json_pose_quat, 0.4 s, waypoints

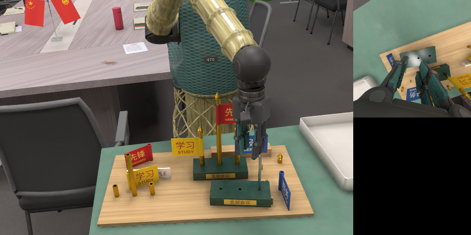R 904 93 204, 1 0 -100, -55 -83 0, 30. Base. Camera 1744 -4 765, -87 -9 -48, -6 99 -8
{"arm": {"position": [0.904, 0.093, 0.204], "rotation": [0.001, 0.958, -0.288, 0.003], "gripper": 0.030}, "base": [0.000, 0.000, 0.000]}

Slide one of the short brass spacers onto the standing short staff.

{"arm": {"position": [0.954, -0.043, 0.191], "rotation": [0.000, 0.948, -0.317, 0.001]}}
